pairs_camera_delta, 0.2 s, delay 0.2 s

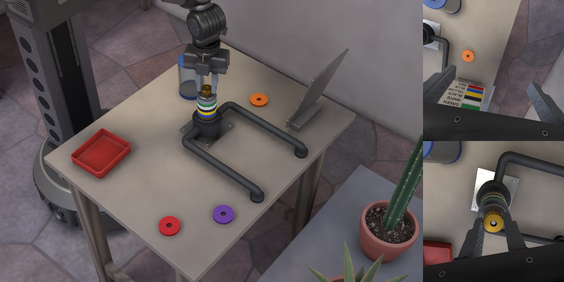R -12 -144 1423, 0 67 74, 97 18 -16, 29. L 146 -431 1461, 0 67 74, 62 -58 53, 110. Base. Camera 1119, 0 -67 -74

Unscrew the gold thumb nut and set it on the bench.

R: position x=+0 y=+0 z=+0 rotation rx=+0.1 ry=-33.4 rz=-36.9 grip=-29 | L: position x=+0 y=+0 z=+0 rotation rx=+0.0 ry=+0.1 rz=-0.1 | base forward=+0 left=+0 turn_left=+0.0
